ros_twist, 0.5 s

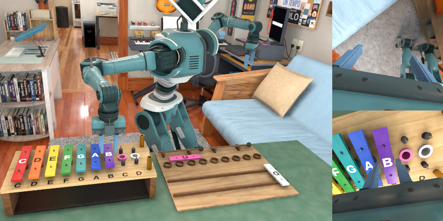R 102 -652 153, 0 -2 -100, 70 71 -1, 36. L 283 386 294, 0 0 -100, 0 -100 0, 110. Base. Camera 691 -1311 704, -44 80 -41, 86 51 6

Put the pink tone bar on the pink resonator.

right_twist: {linear: {x: 0.064, y: 0.126, z: 0.057}, angular: {x: 0.01, y: 0.00, z: 0.61}}
right_gripper: {position: 0.036}
left_twist: {linear: {x: 0.000, y: 0.000, z: 0.000}, angular: {x: 0.00, y: 0.00, z: 0.00}}
left_gripper: {position: 0.110}
cmd_vel: {linear: {x: 0.000, y: 0.000}, angular: {z: 0.000}}
